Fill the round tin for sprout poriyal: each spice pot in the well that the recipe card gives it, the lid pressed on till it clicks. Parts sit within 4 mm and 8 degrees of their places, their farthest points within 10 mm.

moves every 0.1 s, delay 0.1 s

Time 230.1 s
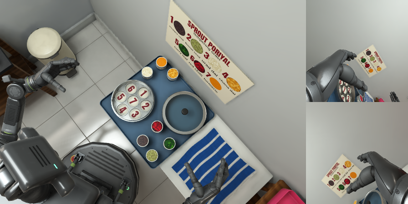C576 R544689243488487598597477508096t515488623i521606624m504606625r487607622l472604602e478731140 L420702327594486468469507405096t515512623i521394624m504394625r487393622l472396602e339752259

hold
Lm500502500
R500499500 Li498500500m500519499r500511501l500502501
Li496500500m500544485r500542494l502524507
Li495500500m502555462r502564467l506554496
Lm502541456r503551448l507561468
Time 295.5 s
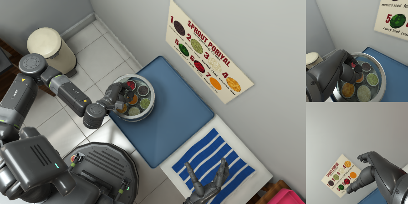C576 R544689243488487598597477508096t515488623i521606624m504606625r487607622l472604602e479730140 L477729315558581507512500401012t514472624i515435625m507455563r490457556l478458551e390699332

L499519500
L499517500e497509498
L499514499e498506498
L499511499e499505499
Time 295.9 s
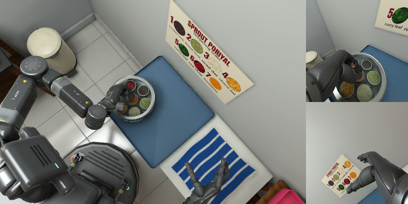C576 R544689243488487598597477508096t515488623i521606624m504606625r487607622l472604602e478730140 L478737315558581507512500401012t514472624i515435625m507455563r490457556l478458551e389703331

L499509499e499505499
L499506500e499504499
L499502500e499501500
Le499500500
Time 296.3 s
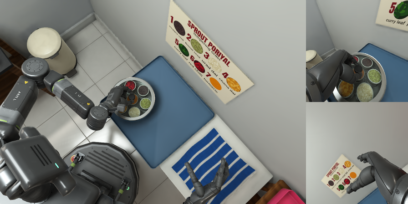C576 R544689243488487598597477508096t515488623i521606624m504606625r487607622l472604602e479730140 L478740315558581507512500401012t515472624i515435625m507455563r490457556l478458551e389704331

hold
hold
hold
L499503500
L499506500
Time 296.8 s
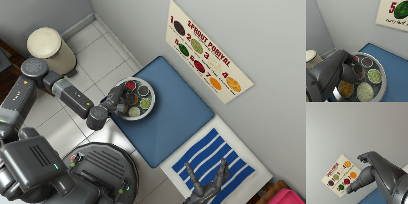C576 R544689243488487598597477508096t515488623i521606624m504606625r487607622l472604602e478731140 L478740315558581507512500401012t515472624i516435625m507455563r490457556l478458551e389704331

L499509500
L499511500
L499513500
L499515500t503467486i505533485
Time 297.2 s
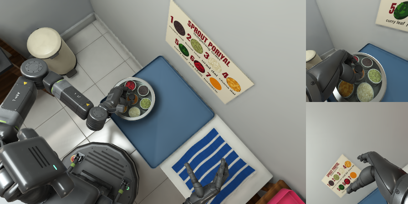C576 R544689243488487598597477508096t515488623i521606624m504606625r487607622l472604602e478731140 L478741315560580508512501401012t517472624i516435625m507455563r490457556l478458551e388705330

L500517500
L500518500
hold
hold
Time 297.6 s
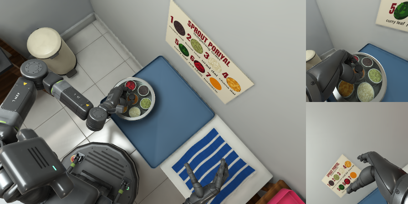C576 R544689243488487598597477508096t515488623i521606624m504606625r487607622l472604602e478731140 L478741315560579508512501401012t517472624i517434625m507455563r490457556l478458551e387706330

L500511500
L500505500e503499501
L500501500e504497501
L499497500e503496501
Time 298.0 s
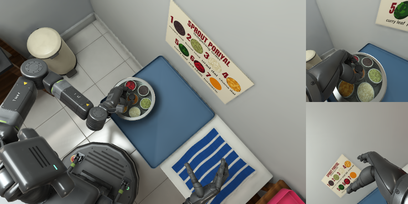C576 R544689243489487598597477508096t515488623i521606624m504606625r487607622l472604602e479731140 L478741315559580508512501401012t517472624i517435625m507455563r490457556l478458551e388705330

L499496500e502497500
L499495500e501497500
Le500497500
hold
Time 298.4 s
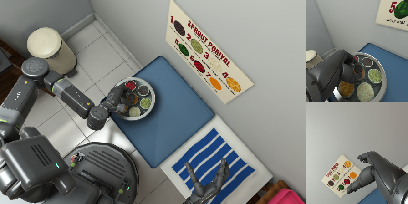C576 R544689243488487598597477508096t515488623i521606624m504606625r487607622l472604602e479730140 L478740315558581507512500401012t515472624i516435625m507455563r490457556l478458551e389704331

L499496499500500499500
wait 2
L499498500t502483495i502517494
L498499500t501500500i500501500
L498500499t500501500i500499500
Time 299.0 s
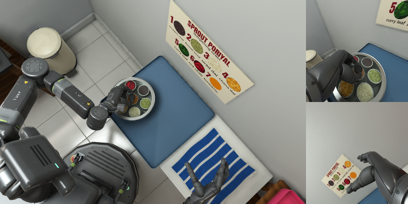C576 R544689243488487598597477508096t515488623i521606624m504606625r487607622l472604602e478730140 L478740315558581507512500401013t514472624i515434625m507455563r490457556l478458551e389704331

L498500499t501501500i501499500
L499499499t501501500i501499500
L499496500t500502500i500498500
L498489501t500508500i500491500m500501504r500501504l501502502
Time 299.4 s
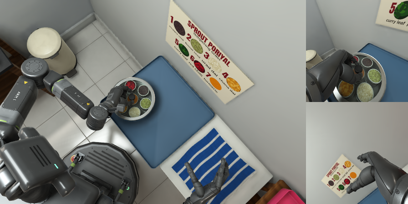C576 R544689243488487598597477508096t515488623i521606624m504606625r487607622l472604602e478730140 L478740315559581507512500401017t515475624i516432626m507455563r490457556l478458551e389704331

L495482502t500513500i499486500m500501506l501503503
L490474505t500517500i499483500m500500506r500502507l500502505e493485506
L483469509t501518500i500483500m499500506e484481508
L472467517t500518500i500483500m499501505r500499503l500500503e469479510
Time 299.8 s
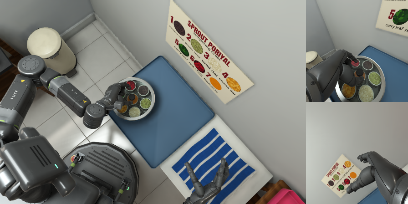C576 R544689243488487598597477508096t515488623i521606624m504606625r487607622l472604602e478730140 L476733316559581507512500401039t515489624i515416626m507456569r490459562l478461555e387701332

L462469523t500514500i500488500m500501504r500500502e454480508
L455474529r500500502l501500502e442481505
L453479530m500500501r500501502e436482499
L455485528l500500502
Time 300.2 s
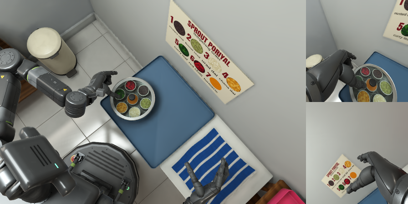C576 R544689243488487598597477508096t515488623i521606624m504606625r487607622l472604602e479730140 L459721327559581507512500401062t515506624i515401626m506457574r490459565l479461558e365692335

L461489524r500501501
L468493520l500500501
L476495514
L486497508
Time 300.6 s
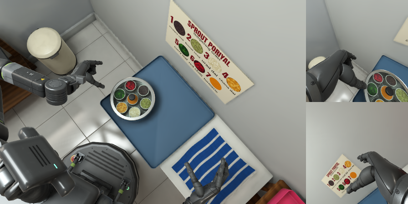C576 R544689243488487598597477508096t515488623i521606624m504606625r487607622l472604602e478731140 L446717336559581507512500401062t515506624i515401626m506457574r490460566l479461559e346689331

hold
hold
L500499500
hold
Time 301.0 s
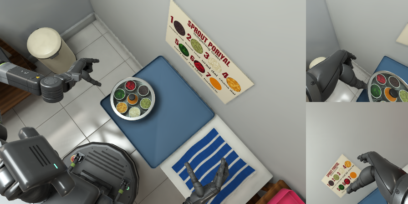C576 R544689243488487598597477508096t515488623i521606624m504606625r487607622l472604602e478730140 L444717336559581507512500401062t515506624i515401626m506457574r490460566l479461559e344688330

hold
hold
L500499500
hold
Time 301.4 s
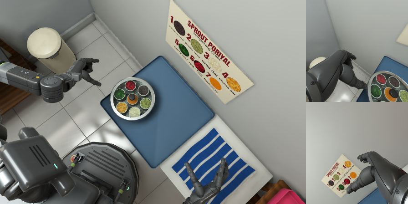C576 R544689243488487598597477508096t515488623i521606624m504606625r487607622l472604602e478730140 L444717337559581507512500401062t515506624i515401626m506457574r490460566l479461559e344688330

hold
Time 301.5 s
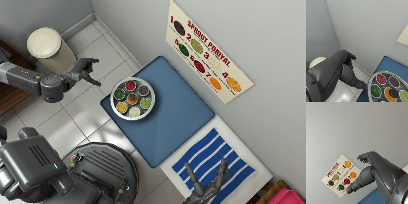C576 R544689243488487598597477508096t515488623i521606624m504606625r487607622l472604602e478730140 L444717337559581507512500401062t515506624i515401626m506457574r490460566l479461559e344688330

hold
hold
hold
L500500500
done
